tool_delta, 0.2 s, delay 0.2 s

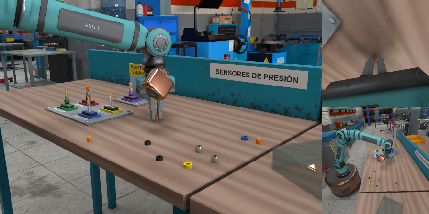R -21 280 987, 0 100 0, 96 0 29, 11. Camera 296, -1 25 97, 100 2 0

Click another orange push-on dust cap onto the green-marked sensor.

R523474454500501499489
